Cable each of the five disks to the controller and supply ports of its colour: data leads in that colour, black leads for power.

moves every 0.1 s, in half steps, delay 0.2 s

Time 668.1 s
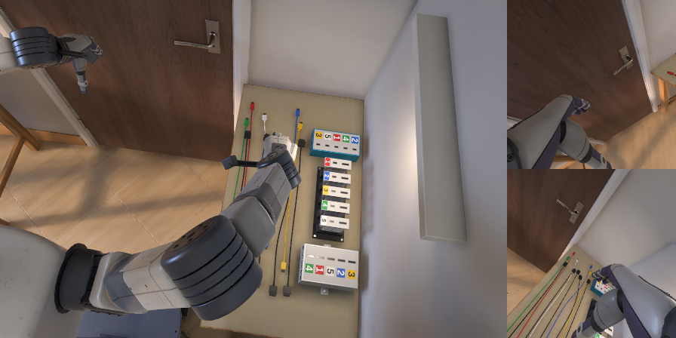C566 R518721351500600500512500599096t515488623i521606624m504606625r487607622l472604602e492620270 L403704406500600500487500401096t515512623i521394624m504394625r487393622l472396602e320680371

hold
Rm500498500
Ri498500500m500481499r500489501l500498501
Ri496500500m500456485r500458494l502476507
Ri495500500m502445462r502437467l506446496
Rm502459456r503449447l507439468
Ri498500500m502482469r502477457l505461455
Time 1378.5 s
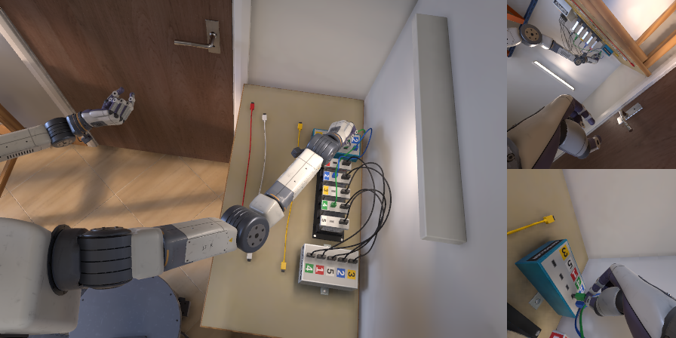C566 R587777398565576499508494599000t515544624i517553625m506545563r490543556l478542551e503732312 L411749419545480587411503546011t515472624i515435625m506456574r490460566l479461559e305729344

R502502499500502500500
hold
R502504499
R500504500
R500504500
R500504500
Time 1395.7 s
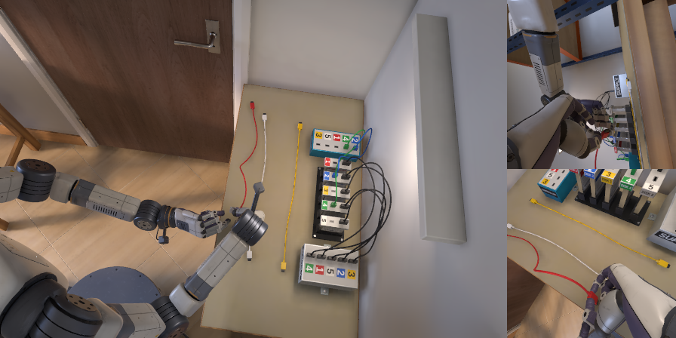C566 R498781339440567544576565505003t518534606i518560607m506545562r490544556l478542550e455762260 L490779333588521543452547574011t515472624i515435625m506456574r490460566l479461559e360750347

hold
hold
hold
hold
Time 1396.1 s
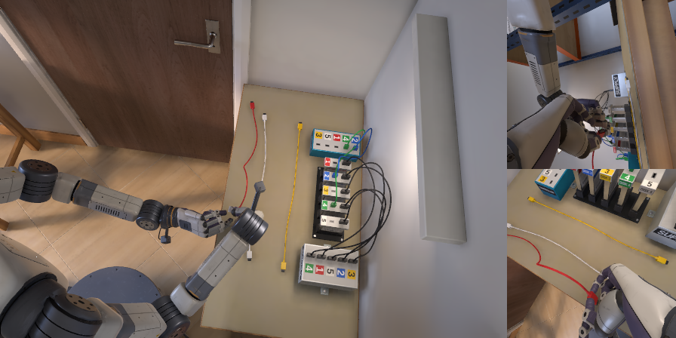C566 R497781339439566544575566504003t518534606i518560608m506545562r490544556l478542550e455762260 L490779333588521543452547574011t515472624i515435625m506456574r490460566l479461559e360750347

hold
hold
hold
hold
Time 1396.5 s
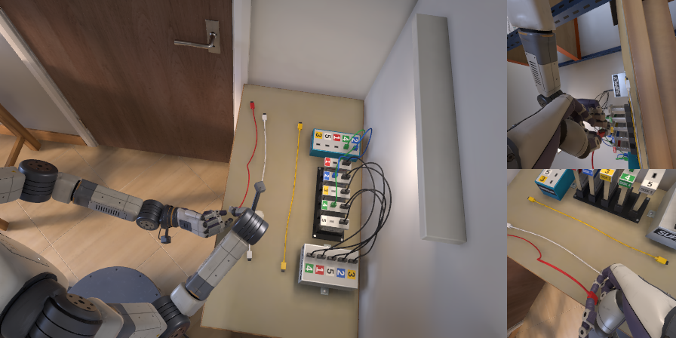C566 R497781339439566543575566504003t518534606i518560608m506545562r490544556l478542550e455762260 L490779333588521543452547574011t515472624i515435625m506456574r490460566l479461559e360750347

hold
hold
hold
hold
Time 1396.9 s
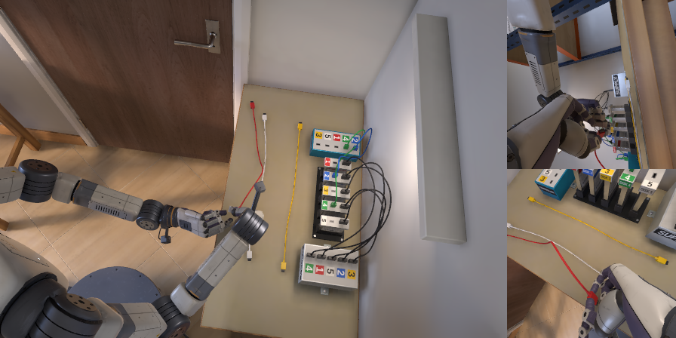C566 R498781339439567543575566504003t518534606i518560608m506545562r490544556l478542550e455762260 L490779333588521543452547574011t515472624i515435625m506456574r490460566l479461559e360750347

hold
hold
hold
hold
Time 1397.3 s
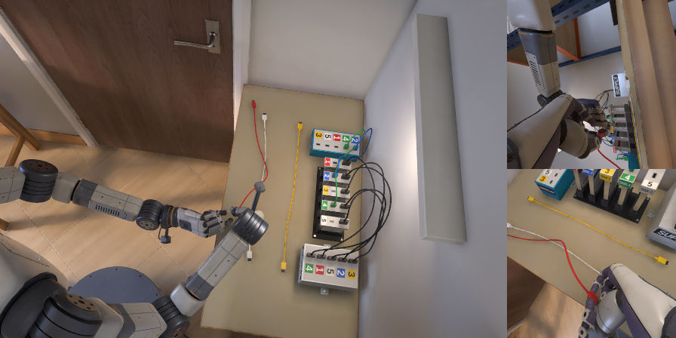C566 R497781339439567543575566504003t518534606i518560608m506545562r490544556l478542550e455762260 L490779333588521543452547574011t515472624i515435625m506456574r490460566l479461559e360750347

hold
hold
L508500503496498500500t500499500i500502500
L516502509490498502500t501494499i501507498m500500499r500500499l500500499
L525504514487498501500t500498499i500503499m500500501r499500500l500500501
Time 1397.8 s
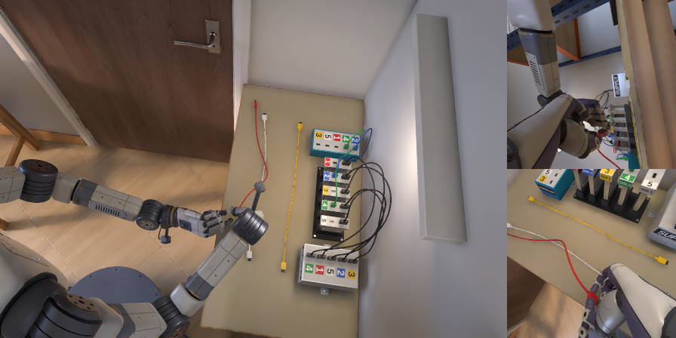C566 R497781339439567543575566504003t518534606i518560608m506545562r490544556l478542550e455762260 L490779333588521543452547574011t515472624i515435625m506456574r490460566l479461559e361750347

L525506516490498502500t501492498i501508498m500500499r500500498l500500499
L522506513494498500500t499500500i500499500m500500501r500500501l500500501
L517504511t500495499i500505499m500500498r500500499l500500499
L509502507t501490497i502509497m500500497r500500497l500500497
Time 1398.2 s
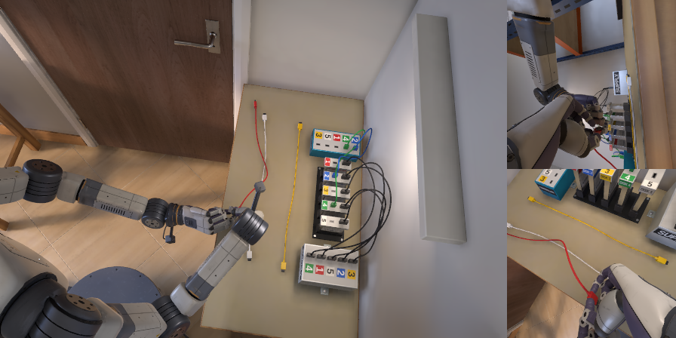C566 R498781339439567543575566504003t518534606i518560608m506545562r490544556l478542550e455762260 L494780336587525543450552570002t516466623i516442624m506456573r490460565l479461559e366748346

Lt501488496i502512496r500500497l501500497
Lt501489497m500500497r500500497
Li501510496m500500497r500500497l501499498
Li502511496m500500497l500500498
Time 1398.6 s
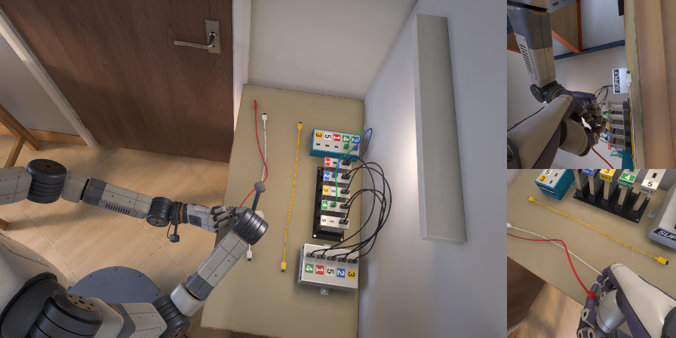C566 R498781339439566543575566504003t519534606i518560608m506545562r490544556l478542550e455762260 L496780337587525543450552569000t516463622i517444623m506456571r490460563l479461556e368747346

Lt501489496m500500497r500500497l500500498
Lm500500497r500500497l500500498
Li501512496m500500497l500499498
hold
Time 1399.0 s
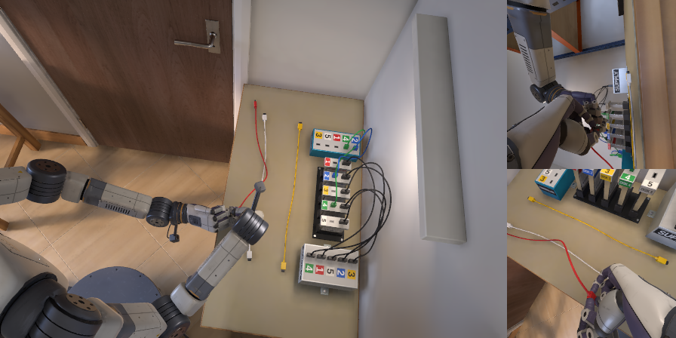C566 R498781339439566543575566504003t519534606i518560608m506545562r490544556l478542550e455762260 L496780337587525543450552569000t516463623i517444624m506456567r490460560l479461554e368747346

Lm500499497r500499498l500499498
hold
hold
Rt500504498i500496498 Lt502485495i503516494r499498499l500499500
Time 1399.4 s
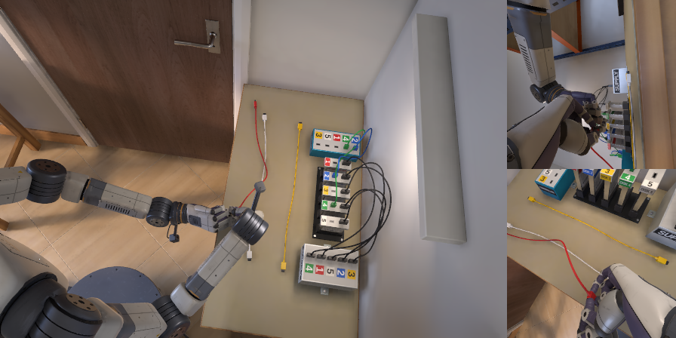C566 R498781339439566543575566504003t519534606i518560608m506545562r490544556l478542550e455762260 L496780337587525543450552569000t515463622i516444624m507455564r490459557l478459552e368747346

Rt500499500i500499500 Lt502484494i503516493l500499500
Rt500498500i500502500 Lt502483494i503517493
Rt500495501i500504500 Li503518493
Rt499492501i499507499m500499503r500499502l500499501 Lr500499500
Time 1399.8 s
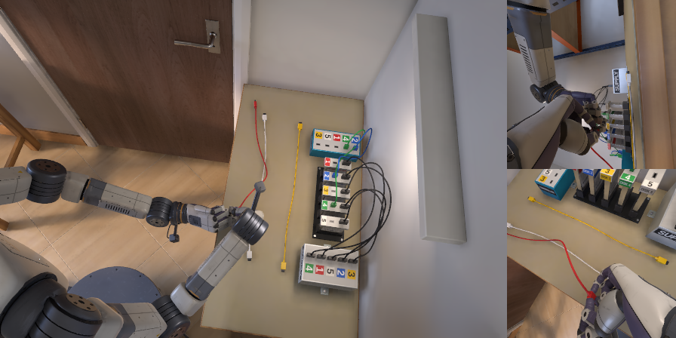C566 R498781339439566543575566504004t518534606i518561608m506545562r490544556l478542550e455762260 L496780337587525543450552569000t515462623i516444624m507455563r490458556l478458551e368747346

Ri499507499m500499507r500496504l500499503
Rt498493501i499504500m500499509r500499504l501498506 L502500499
Rt498494500r500499507l501499504
R503494497i500499500m500500505
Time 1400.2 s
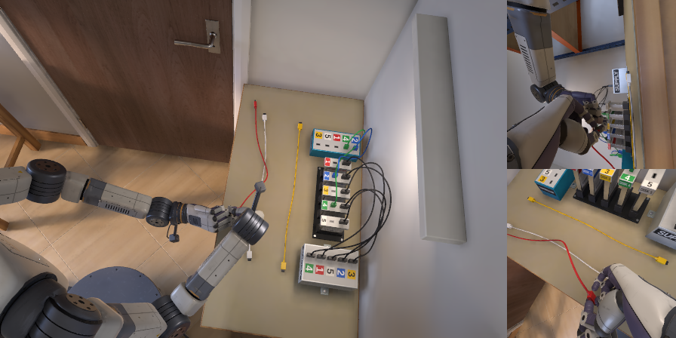C566 R498781339439566543575566504013t519528607i517568607m506544567r490541558l478541552e455762260 L496780337587525543450552569000t515462623i518444625m507455563r490457556l478458551e367747346

R513484489502500499500t497495500i500499500r500499505l500500502
R524472480505500496500r500500502
R533464474509500490500r500500502 Lt503483493i501518491
R526470479516500485500t499500500r500500501l500500502 L498490501495500498500
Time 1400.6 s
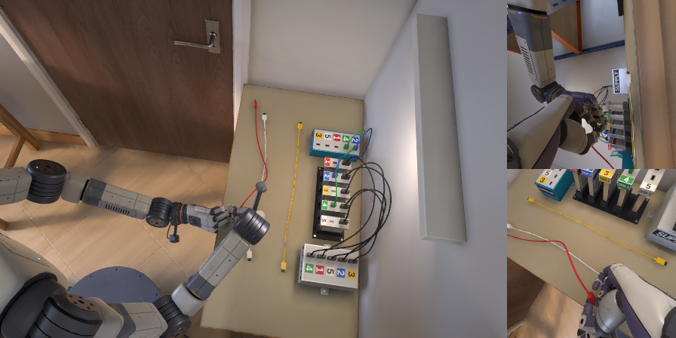C566 R499779338439566544575566504017t518524606i517568608m506543574r490540565l478540556e457762259 L496780336587525543450552569000t515462623i518444625m506455563r490457556l478458551e368747346

R511488489519500482500t501503500 L494476500490498495500
R496504500519500482500 L488454502483498489500
R489510504516500485500l501500501 L482434505476498483500
R491508505510500492500 L481418507472498479500e470504518
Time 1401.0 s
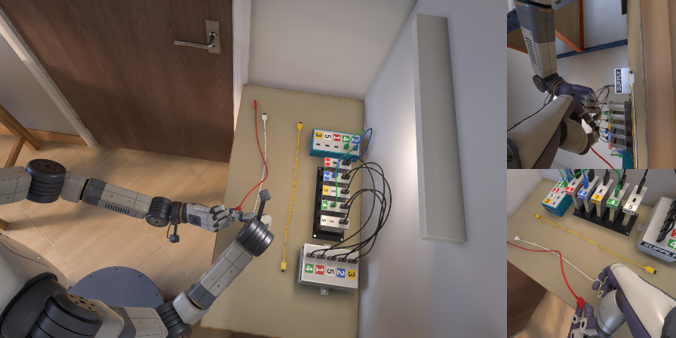C566 R504775335446568551582557511017t517524607i517568608m506543574r490540566l478540559e454763254 L495777337587526543451556566000t515462623i516444624m507455563r490457556l478458551e365748347

Rt500501500 L481406507468500478500
R494508502l500499501 L489390504465502475500t503480492i502514493
L486398508465502477500
L488396507467504476500
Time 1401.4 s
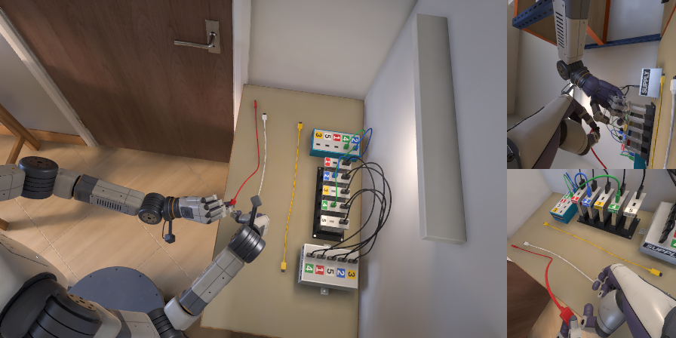C566 R502776336449567554584552514015t517525607i517568608m506543574r490540566l479540559e451764253 L492760338590522538459575553000t516464623i517445624m507455563r490457556l478458551e359749350

L488398509468506478500t503482494i503517493e493492516
L492396512466508479500
L495396510467510481500
L497396510469510480500
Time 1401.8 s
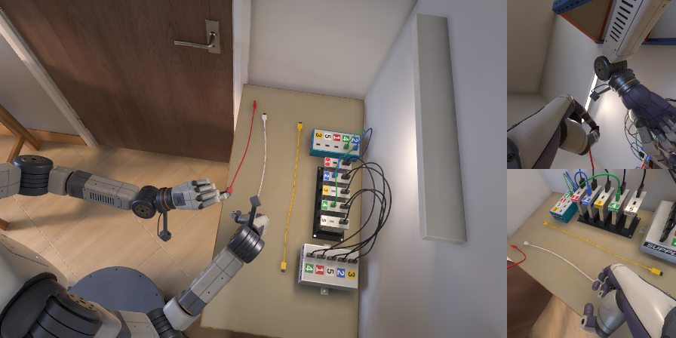C566 R502776336450567554584552514015t517526607i517568608m506543574r490540566l478539560e451764252 L489739339594516531473590534000t516462623i516444624m507455563r490457556l478458551e357748353

L497396508469512480500e513486510
L499396509469512480500e517484511
L499396509469512480500t502484493i504519491e521480511
L502396510469514482500e526468522
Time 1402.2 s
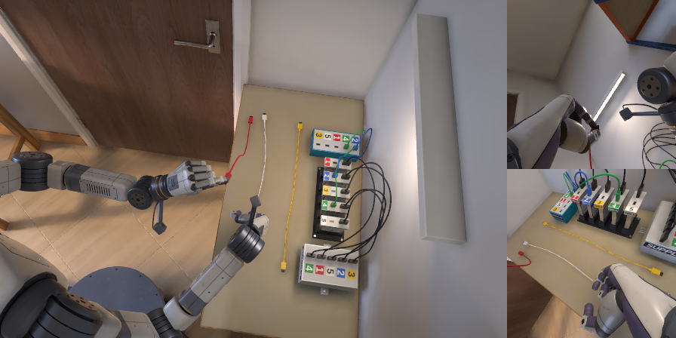C566 R502776336450567554584552514015t517526607i517568608m506543574r490540566l478539560e451764252 L489718341598510520487598514000t517462623i516443625m507455563r490457556l478458551e360746354

L502396510471514481500e526454535
L504398509472514483500e530442544
L504408509475514484500e529438542
L503426507480512486500e523442538
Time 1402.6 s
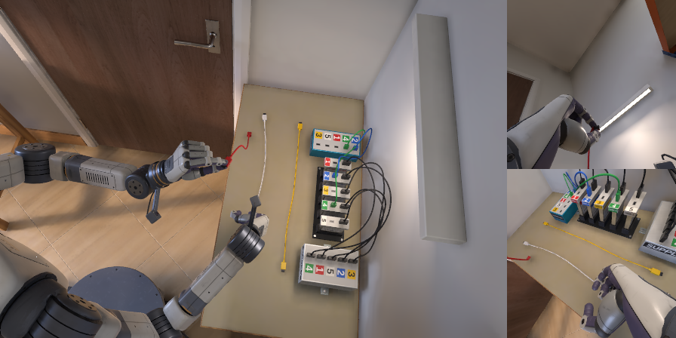C566 R502776336450567554584552514015t517526607i517568608m506543574r490540566l478539560e451764252 L489697342600500509500600493000t517462623i517444624m507455563r490457556l478458551e365737360

L502444506485508489500e518450530
L503464503491504493500e512464519
hold
L500496500
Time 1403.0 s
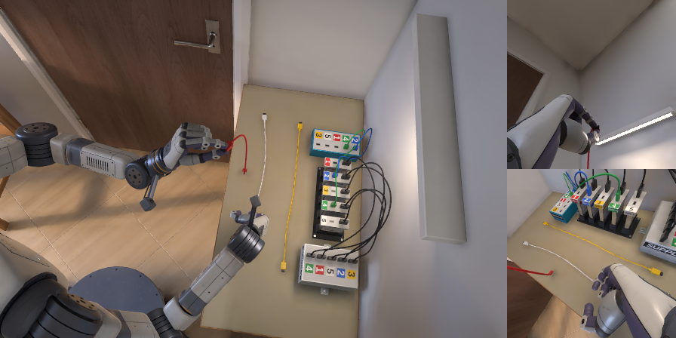C566 R502776336450567554584552514015t517526607i517568608m506543574r490540566l478539560e451764252 L490683343600493502508598479000t517462623i517444624m507455563r490457556l478458551e369727367

hold
Lt501483493i503518492
hold
hold
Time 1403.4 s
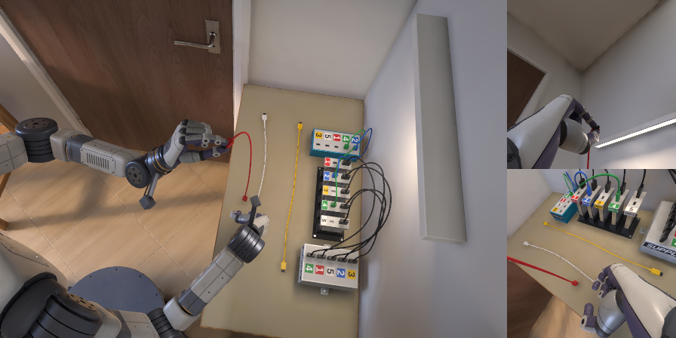C566 R502776336450567554584552514015t517526607i517568608m506543574r490540566l478539560e451764252 L490681344600492502508597478000t517462623i517444624m507455563r490457556l478458551e369727367

hold
L500500500500502500500
hold
Lt504484494i498519491
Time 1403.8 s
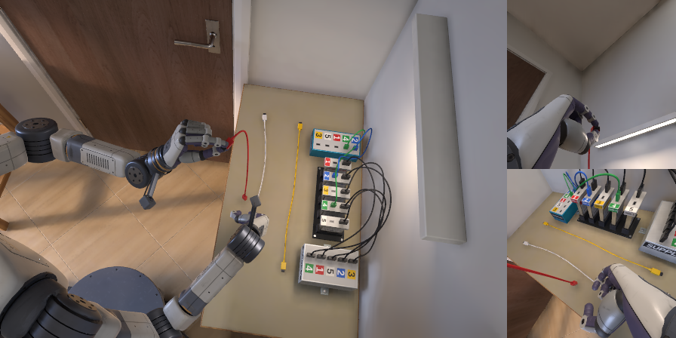C566 R502776336450567554584552514015t517526607i517568608m506543574r490540566l478539560e451764252 L490681344600492502508597478000t515461623i522444625m506455563r490457556l478458551e369727367

hold
L500500500
Lt505483493i503518492
hold
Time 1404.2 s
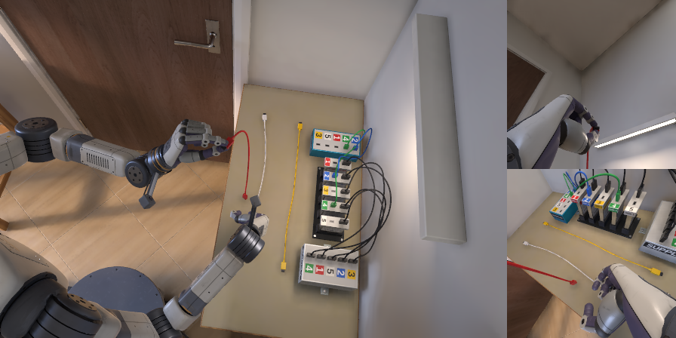C566 R502776336450567554584552514015t517526607i517568608m506543574r490540566l478539560e451764252 L490681344600492501508597478000t516462623i517444624m507455563r490457556l478458551e369727367

hold
Lt503483493i493519490
Lt507485495i492519490
Lt511487495
